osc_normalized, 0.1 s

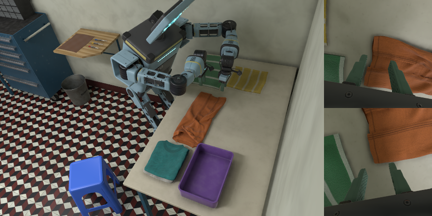R 329 138 893, 9 -6 -99, 23 -97 8, 42. L 478 171 892, -6 -8 -99, 23 -97 7, 41. Base. Camera 1207 -1007 2118, -54 46 -70, 74 66 -13

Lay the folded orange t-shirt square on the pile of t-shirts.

[0.002, -0.002, -0.019, 0.000, 0.000, 0.000, 0.24, 0.001, -0.002, -0.020, 0.000, 0.000, 0.000, 0.25, 0.000, 0.000, 0.000]
